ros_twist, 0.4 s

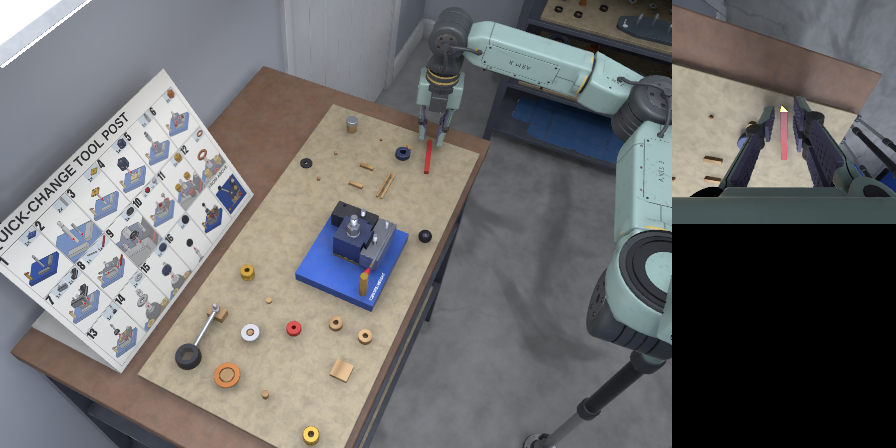R 661 -325 43, 0 0 -100, -95 -32 1, 24. Base. Camera 421 551 906, 28 -53 -80, -87 -48 1

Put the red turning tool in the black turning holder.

twist: {linear: {x: 0.000, y: -0.001, z: -0.029}, angular: {x: 0.00, y: 0.00, z: 0.00}}
gripper: {position: 0.024}
cmd_vel: {linear: {x: 0.000, y: 0.000}, angular: {z: 0.000}}
